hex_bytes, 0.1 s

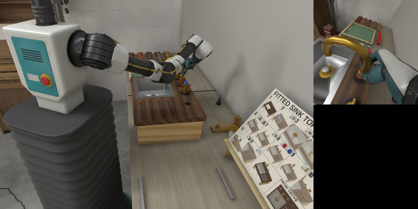R 161 552 1229, -36 93 -3, -7 0 100, 11, tips 15 33 124, 26 57 126, 8 62 126, -10 43 57, -21 42 51. Base. Camera 786, 0 54 84, 100 -1 0

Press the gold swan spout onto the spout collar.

8028037F4800800800FF2800800800800800800800800800800800800800800800800800800
